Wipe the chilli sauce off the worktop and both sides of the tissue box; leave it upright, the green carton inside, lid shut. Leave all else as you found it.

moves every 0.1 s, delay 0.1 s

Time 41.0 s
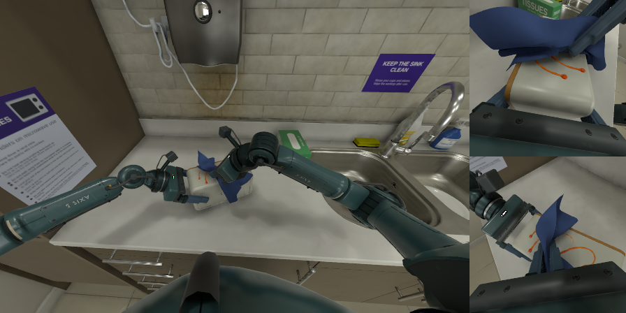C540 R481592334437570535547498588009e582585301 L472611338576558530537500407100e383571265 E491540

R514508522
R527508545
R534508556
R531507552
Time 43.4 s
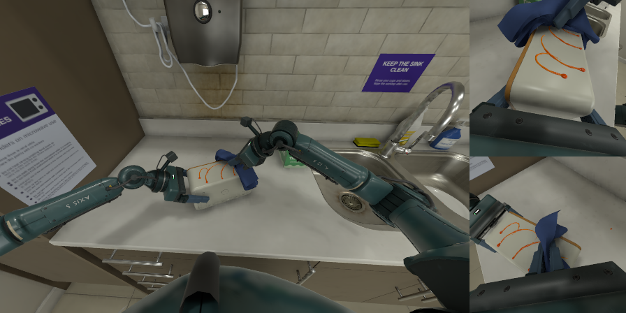C540 R495592347438570535548499588009e593580299 L472611338576558530537500407100e383571264 E491540

R478506454498498500500
R494507484
R512507519
R524507540
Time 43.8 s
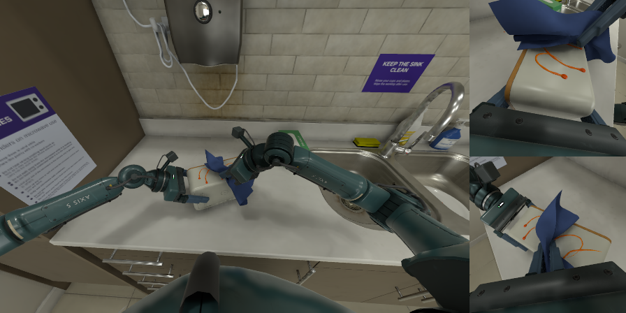C540 R492592340435569532545501589009e593581298 L473612340575558532539500408100e384571266 E491540

R531507549
R532507550
R529507545
R513507515 L498501497499503500504
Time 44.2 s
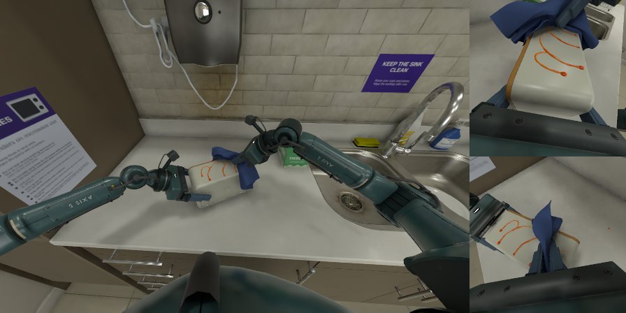C540 R503591358435569532545502589009e595577299 L473611340575557533540500409100e383571265 E491540

R496507483 L498501497
R485506462
R479505454
R478506454
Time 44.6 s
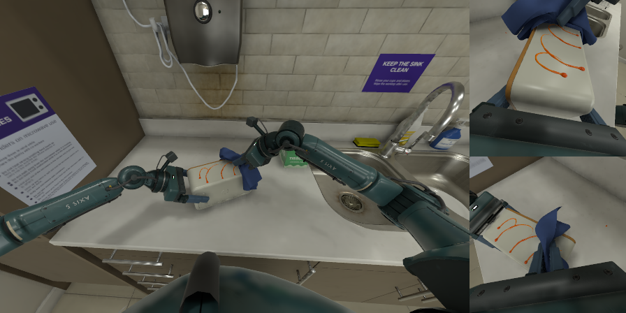C540 R500592347438570536548498588009e596579297 L472611338576558531537500407100e383571264 E491540

R480506460
R494507485
R509507513
R520508531
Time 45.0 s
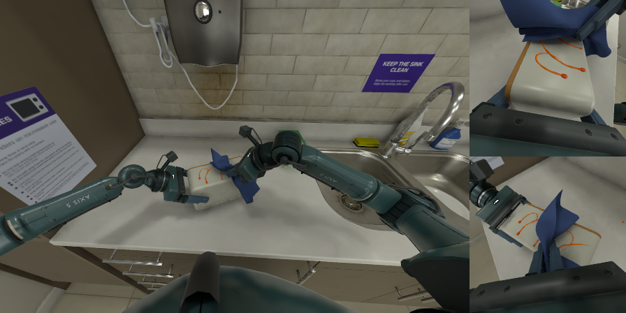C540 R497592341436569532545501589009e596580296 L473612339575558531539500408100e384571265 E491540

R526508539
R528508541
R521507531
R509507507
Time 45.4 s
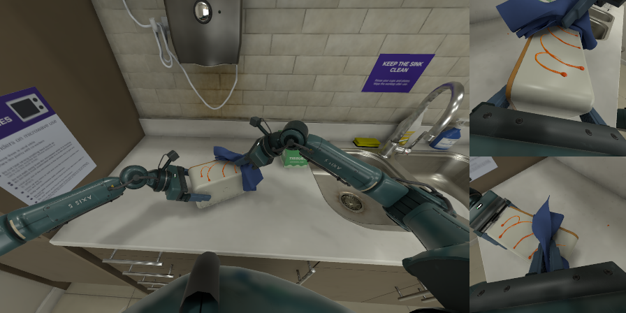C540 R505591355435569532545501589009e599577297 L473611340575557533540500409100e383571266 E491540

R494506476
R483506455
R481506453
R495506479
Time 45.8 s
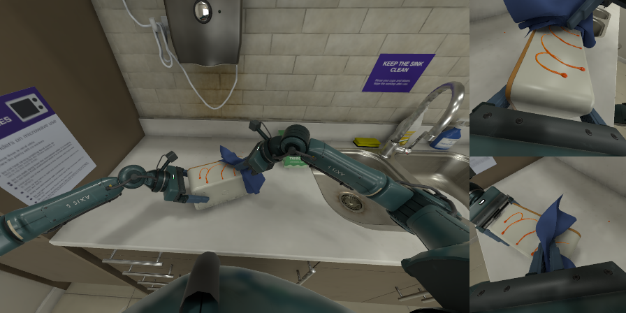C540 R501592342438570535547498588009e600579295 L472611338576558530536500407100e383571265 E491540

R510506506
R514506513
R510506509
hold
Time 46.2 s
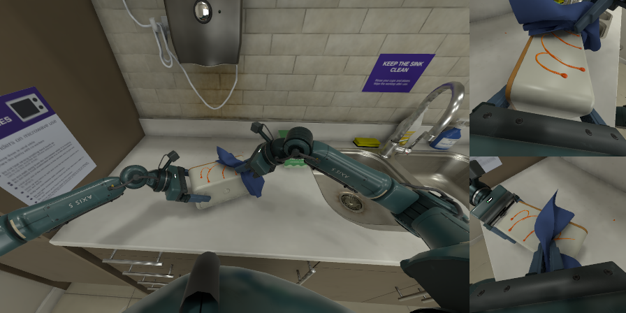C540 R503592344436569532545500589009e601578293 L473611339576557531538500408099e383571265 E491540

hold
L497500500500500500504
hold
R504498503
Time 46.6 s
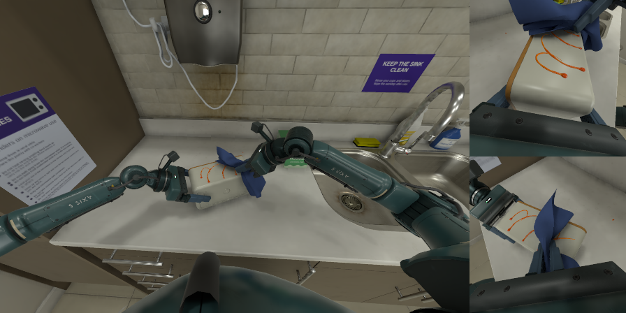C540 R503592344436569532546500589009e601578293 L473611339576557531539500408099e384571265 E491540

R504480503
R506465503
R514465504
R527475507
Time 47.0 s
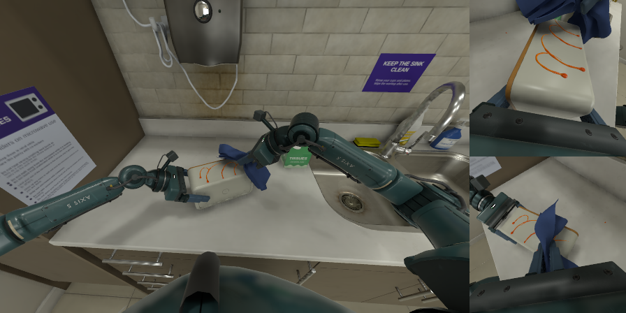C540 R507581345438571533546500589009e602573296 L472611339576557531538500408099e383571265 E491540

R540484511
R547489514
R549492514
R550494514
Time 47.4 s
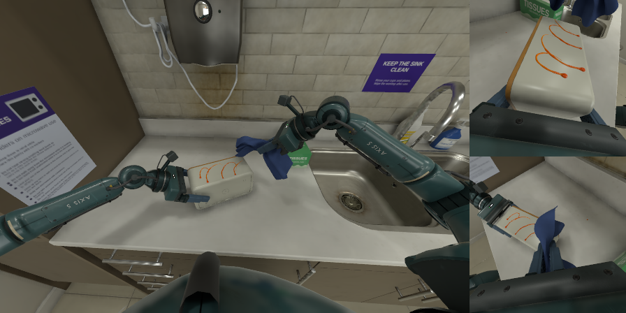C540 R529575351437571533547500589009e613567288 L472611339576557531538500408099e383571264 E491540

R550494514500499500500
R549495514
R548495514
R539496511
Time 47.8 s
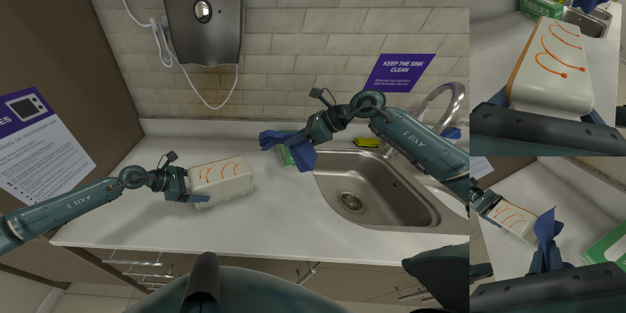C540 R547572356437571533546500589009e620562280 L472611339576557531538500408099e383571265 E491540

R520497506500500500500
R505499502
hold
hold
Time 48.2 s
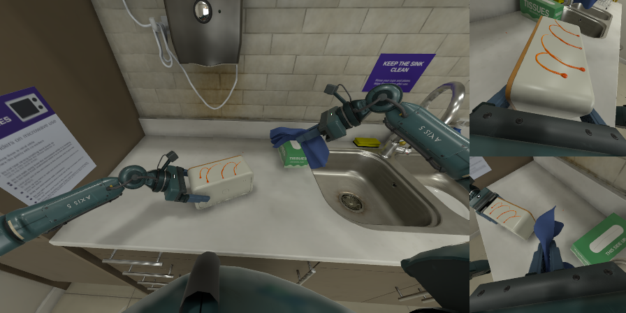C540 R553572358437571533546500589009e621561279 L472611339576557531538500408099e383571265 E491540

hold
hold
hold
hold
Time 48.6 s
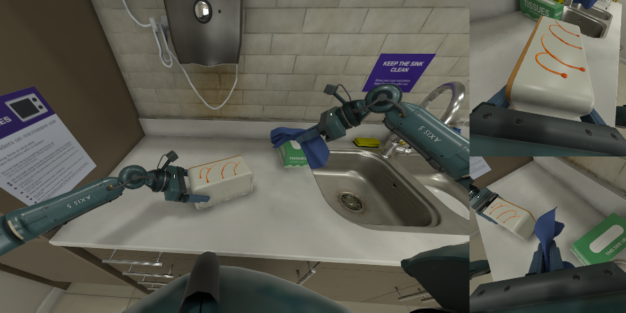C540 R553572358437571533546500589009e621561279 L472611339576557531538500408099e383571265 E491540

hold
hold
hold
R491508500498495494500
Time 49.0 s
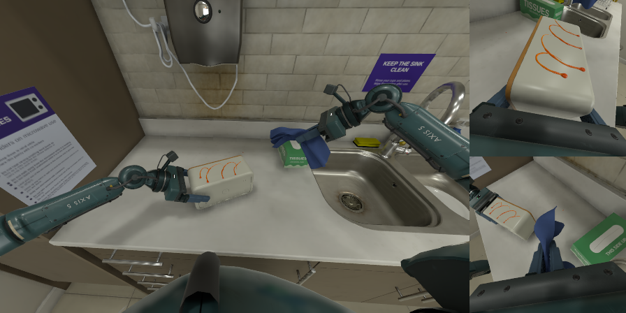C540 R552572358437571533546500589009e621561279 L472611339576557531539500408099e383571265 E491540

R483515500496490488500
R479517501495488485500
R480517501496488485500
R481517500496489485500
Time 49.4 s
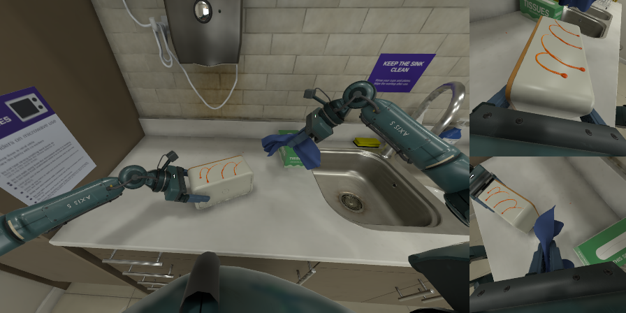C540 R545579358449584519532498595009e612563291 L472611339576557531538500408099e383571265 E491540

R481516500496489485500
R480516500496488485500
R478516500496489485500
R475513498497491488500
